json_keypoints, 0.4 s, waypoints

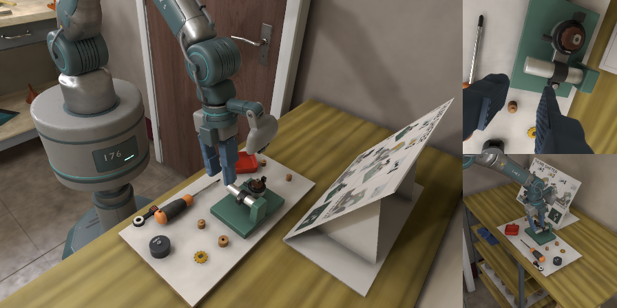R 617 70 124, 21 2 -98, 97 9 21, 33. Base. Camera 978 -271 585, -56 54 -62, 66 75 5
{"arm": {"points": [590.9, 68.6, 241.6, 590.8, 67.9, 118.7, 642.4, 73.0, 130.1]}, "base": [0.0, 0.0, 0.000]}

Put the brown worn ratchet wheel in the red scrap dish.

{"arm": {"points": [629.4, 143.1, 234.1, 628.0, 143.2, 111.2, 679.7, 147.9, 122.1]}}
